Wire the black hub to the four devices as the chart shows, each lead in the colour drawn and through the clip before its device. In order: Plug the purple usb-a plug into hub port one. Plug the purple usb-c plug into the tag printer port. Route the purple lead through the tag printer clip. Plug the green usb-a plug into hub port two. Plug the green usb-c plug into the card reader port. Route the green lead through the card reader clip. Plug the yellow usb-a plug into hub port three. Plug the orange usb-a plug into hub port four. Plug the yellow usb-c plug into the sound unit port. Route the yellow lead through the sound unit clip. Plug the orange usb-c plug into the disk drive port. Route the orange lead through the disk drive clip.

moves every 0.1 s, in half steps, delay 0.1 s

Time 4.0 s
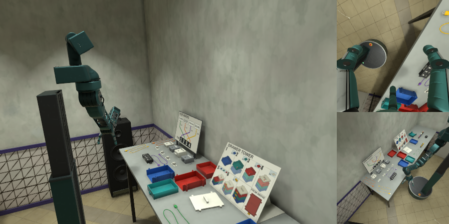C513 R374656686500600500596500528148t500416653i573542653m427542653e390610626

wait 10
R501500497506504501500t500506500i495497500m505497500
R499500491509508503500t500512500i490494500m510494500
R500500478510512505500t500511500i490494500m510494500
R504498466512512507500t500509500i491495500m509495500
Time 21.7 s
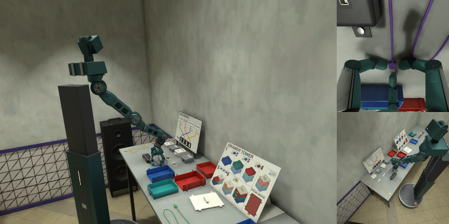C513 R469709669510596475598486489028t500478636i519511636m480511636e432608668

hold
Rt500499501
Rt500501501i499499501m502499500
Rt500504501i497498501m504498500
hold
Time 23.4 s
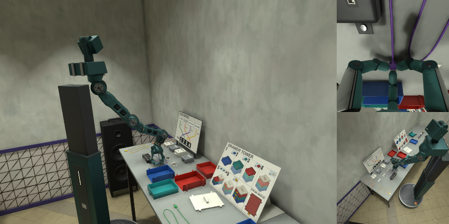C513 R469705668510596475598486489014t500483637i515509637m490506634e426614667

R500476500
Rt500503498
R500500500
hold
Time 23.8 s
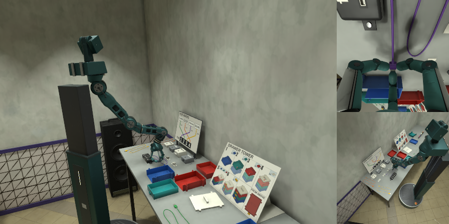C513 R469700668510596475598486489015t500483637i515509637m489507634e422616666

R500498500
R501486502i496497497m501500500
R506474506501500494500
R525462517504496483500
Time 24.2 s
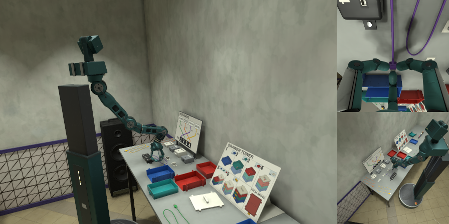C513 R470698669511596475598486489015t500483637i515509637m489506635e421617666

R540456529506492472500
R535454539505486468500
R522456548504480469500i495497497
R501456564502476470500
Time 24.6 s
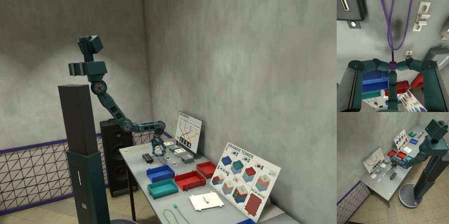C513 R477689676531593480594467496015t500483637i515509637m489506634e415621666

R482458579501472473500
R457470588500468478500
R438482588499466484500i496498497
R424490581498468487500
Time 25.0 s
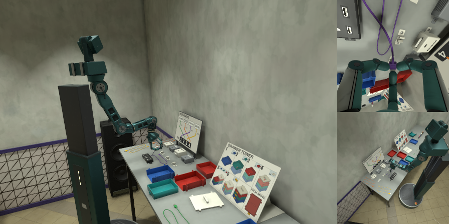C513 R472681693551585490586451515015t500483637i515509637m489506634e402625668

R417496573498468489500
R410500571496466491500i495497497
R404502565495466492500t500504498i494497497m501499499
R401510550492468495500t500503498i496497498m500500499
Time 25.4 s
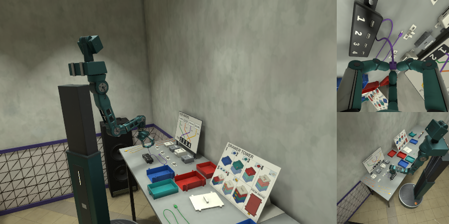C513 R453680709559581501575445537015t500483637i515509637m489506634e389629667

R405522533489470498500t500504498i495497497m501500500
R431532507487478502500m501500500
R457538485484488505500
R479530483490494507500t500503498i496498497m499501500
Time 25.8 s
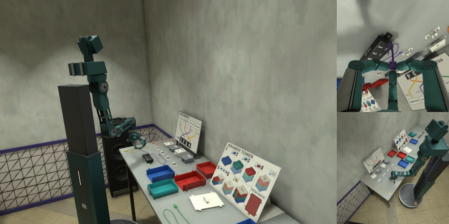C513 R436685715559580505565448555014t500483637i515509637m490506634e382630664

R491518489493498504500m499501501
R497508495i496498498
hold
hold
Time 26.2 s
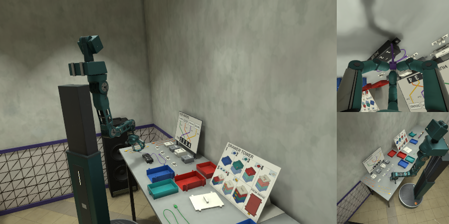C513 R434688712558582502566452558015t500483637i516509637m489506635e381630663

hold
hold
R514498525498498501500
R526498550495494503500
R534500574487486506500
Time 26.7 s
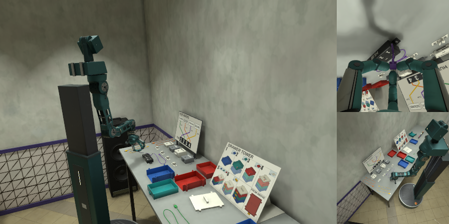C513 R435688714557582502566453559015t500483637i516509637m489506635e382630665

R536504584481480508500
R528508580477480508500
R519512566477480508500i495497497
R514514558479480509500i494497496m501499499
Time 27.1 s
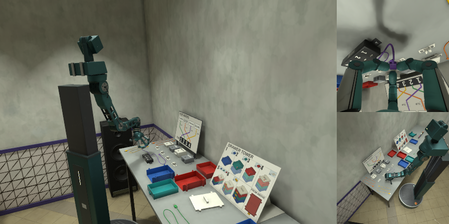C513 R441689730553585498560464572015t500483637i516509637m489506635e392623686

R503520553486474507500t500504498
R490532554493468504500i493496495m502499498
R467538541498476501500t500504497
R444536520
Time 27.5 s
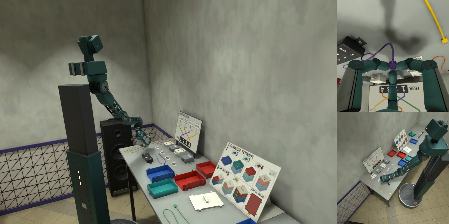C513 R442694743550587499546475585014t500483637i515509637m490506634e398611704

R429530489501510504500i494497496
R427520464500528507500t500503498i495498497m499501501
R443510449500534507500m498501502
R466500448502532503500
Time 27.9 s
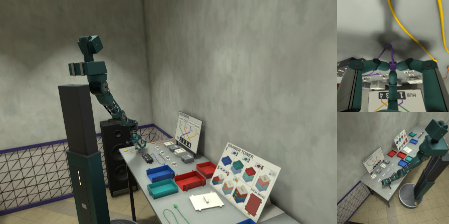C513 R430700744549587498548476585014t500483637i515509637m491505633e393612705

R481496448501530502500i495497497m500500501
R483494449500528500500i496498497m499500500
R494490451505520497500
R510486453513512494500
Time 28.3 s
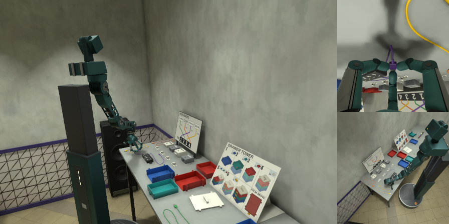C513 R423700731545588486568476569015t500483637i515509637m490506635e389620693

R520482454516508492500
R523480454518506491500
R536480453514502489500i495497497
R552482452507500488500
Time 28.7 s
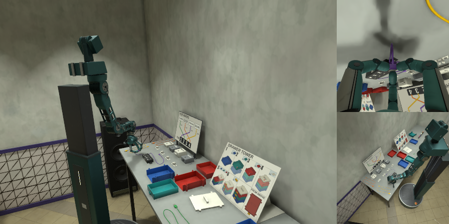C513 R426696721548587493572465560015t500483637i515509637m489506634e386627676

R543488467502500492500m501499499
R519494485
Rm501500500
hold
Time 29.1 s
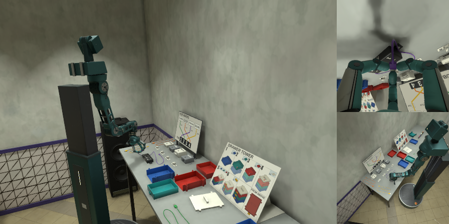C513 R434693714553585496570460559015t500483637i515509637m489506634e384629669

hold
hold
hold
hold
hold
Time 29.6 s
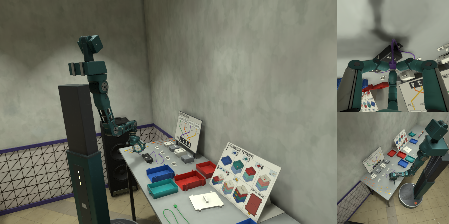C513 R434693714553585495570459559015t500483637i515509637m490506634e384629669

hold
R502520503495500510500
R503536505489500519500
R503532505485500517500
R502522503483502511500
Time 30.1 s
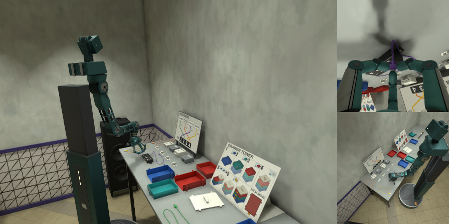C513 R434697714547588492572467561015t500483637i515509637m490506634e387628673

R500510500
R497502499496500501500
hold
hold
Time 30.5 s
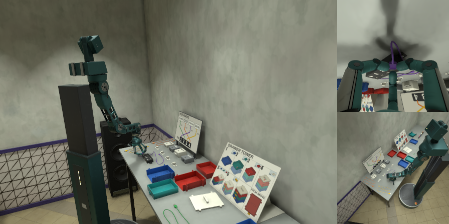C513 R434700714543589484574475563015t500483637i515509637m490506634e391625679

R500504500496500493500i496498498m499501501
R501508502490500488500t500502499
R499510503489500483500
R497508502492500481500
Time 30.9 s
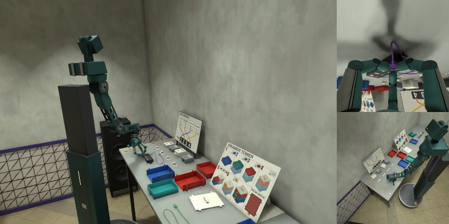C513 R434701714547586481573474564015t500483637i515509637m489506635e390625681

R496508501495500484500
R497508499496500491500i498499499
R500510500497500495500
R500512500t500501500m499500500
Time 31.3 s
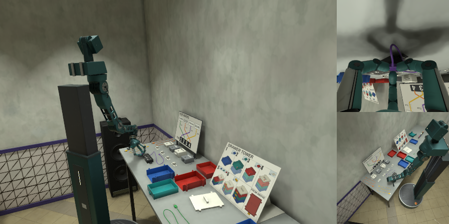C513 R434702714557579477570469565014t500484636i514508636m489507635e389624684

hold
Ri499500500
R500504500501500502500
hold
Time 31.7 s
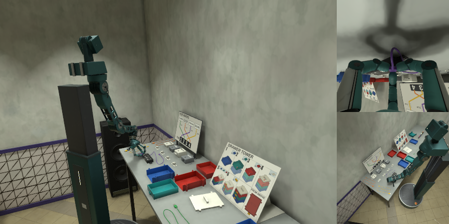C513 R434702714557578476569469565015t500484636i514508636m488507635e389624685

hold
R500502500i498499500m501499500
R500500500t500504498i494497497m505497497
R500496500t500507496i490495494m509495494
R500494500501500502500t500509495i489494493m509494493
R500486500504500509500t500507496i490495494m506496495
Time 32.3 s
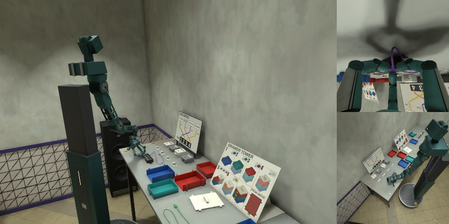C513 R434702714557579477569469565013t500484636i514508636m490506634e389624684

R501480497506498517500t500505497i493496495m504497496
R497486492506482517500
R492496488505466516500i493496496
R489502486505458516500
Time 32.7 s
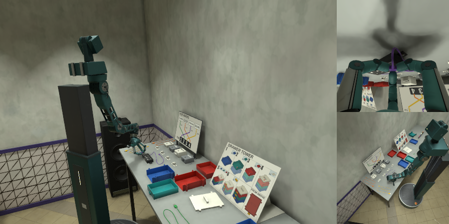C513 R433699714550585483569473568012t500484636i514508636m490506634e389626679

R490502485504458517500
R491502487501458516500
R492504488496458517500
R492504488495458518500
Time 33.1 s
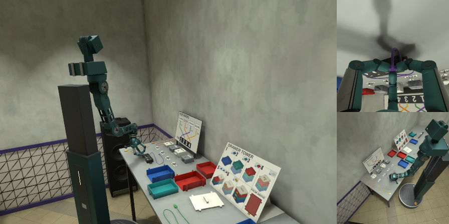C513 R431700712542591500547478585012t500484636i514508636m490506634e385629670

R491502489496460519500t500506497i492495495m505497496
R490502488494460520500
R493504490496462519500
R498516494497476514500
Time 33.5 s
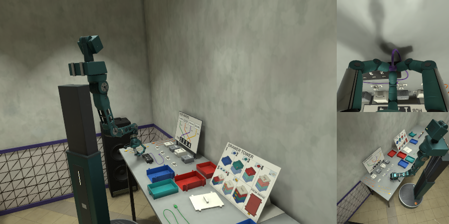C513 R429700709527596507522487597012t500484636i514508636m490506634e384629667

R502524499497492507500
R505520504
R505510504
R503504501
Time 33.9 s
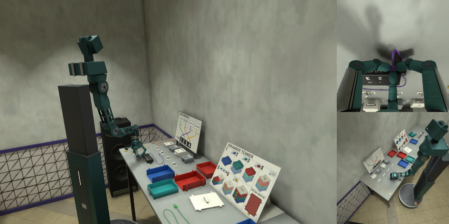C513 R429704709520598508512490599012t500484636i514508636m490506634e385629668

Rt500507496i491494494m506496495
Rt500508495i490493493m507496494
Ri490493493m507495494
Ri490493493m507495494
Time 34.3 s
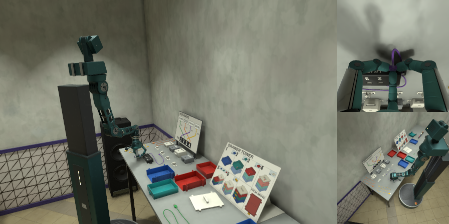C513 R429704709520598508512489599012t500484636i514508636m490506634e385629668

R506500501499500503500i490493493
R509498503
R510496505
R509494503
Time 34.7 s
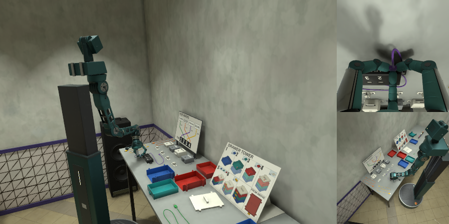C513 R430704709519598508512490599012t500485635i514508635m490506634e386629669

R510492505
R512492507i490493494
R512492507i490493494m506496493
R510492505i490493494m506496493
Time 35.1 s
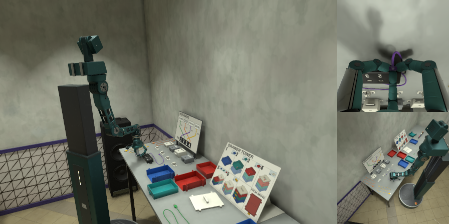C513 R430703709518598507512490599011t500485635i514508635m491505635e386629669

R510492505i490493494m506496493
R510494505i490492493m502498498
R512494507502500496500t500509495i487493492m504498499
R512494507
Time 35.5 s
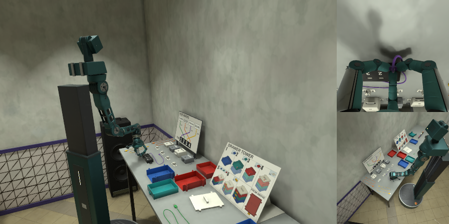C513 R431702710518598507512490599009t500485636i514508636m495503630e387628669

R512496507503500493500
R509496503503502493500t500511494m504498498
R510496505503502493500
R510496505503500493500
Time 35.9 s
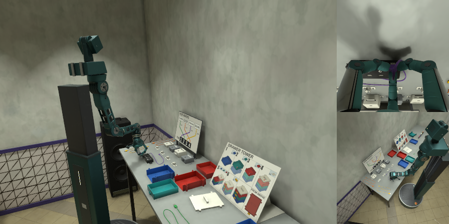C513 R432701710521597509512488599009t500484637i514508637m495503632e386629669

R510496505t500510494i488493492m503498498
R510496505503500493500t500509495i488493493m502499499
R512496507505500490500t500508495i489494493m501499499
R510494505506500487500i490494494
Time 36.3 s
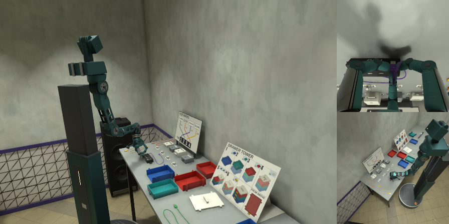C513 R433700710524597510511487598010t500484638i515509638m494503633e386629668

R507492503t500507495i491495494m501499499
R504490502t500507496i491495495m501499499
R501486502500500500500
R504484502499500503500
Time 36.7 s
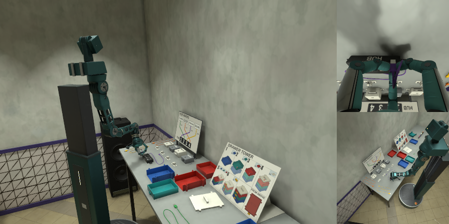C513 R433699711529595512510484598012t500484638i515509638m492505635e384629666

R513490506499500513500i492495495
R520498509499500524500t500505497i493496496m500500499
R524502511498498530500i494497497m499501501
R525504510498498530500
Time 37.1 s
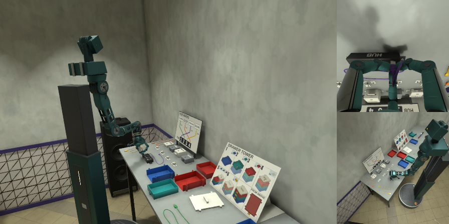C513 R435697712520597512512486598011t500485638i514508638m492504634e388628670

R525504510499498527500t500504497
R523502509499498527500
R513500506499498517500
hold
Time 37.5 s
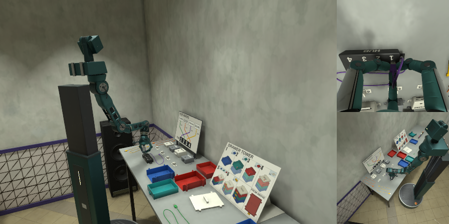C513 R440698714498599511513490599012t500484638i514508638m491505635e399624678

hold
hold
hold
hold
